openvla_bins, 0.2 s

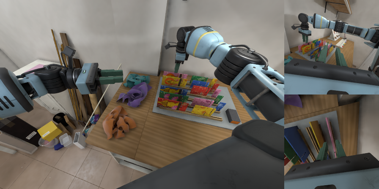R 222 -163 687, 0 69 73, 25 -70 66, 26. L -78 -64 366, 99 -8 13, 15 72 -68, 26. Base. Camera 507, 0 -68 -73

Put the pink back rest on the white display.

128 128 128 128 128 128 61 128 128 128 128 128 128 61 128 128 128
